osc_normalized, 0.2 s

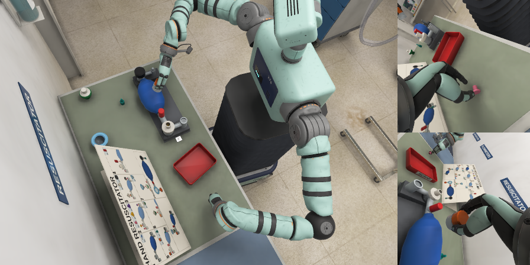R 464 -131 193, 39 10 -91, 37 89 26, 29, tips 14 18 104, 20 59 105, 6 59 105. L 378 361 44, 2 22 -97, -12 97 22, 11, tips 13 -22 104, 13 -55 105, 5 -37 61. Base. Camera 576 465 1156, -19 -34 -92, -95 30 8

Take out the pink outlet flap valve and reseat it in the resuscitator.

[0.000, 0.000, 0.000, 0.000, 0.000, 0.000, 0.67, 0.000, 0.000, 0.000, 0.000, 0.000, 0.000, 0.000, 0.000, 0.000, -0.001, -0.003, -0.006, 0.156, -0.090, 0.282, 0.75, -0.003, -0.007, 0.004, -0.003, -0.001, 0.000, 0.000, 0.000, -0.003, 0.000, 0.000, 0.000]
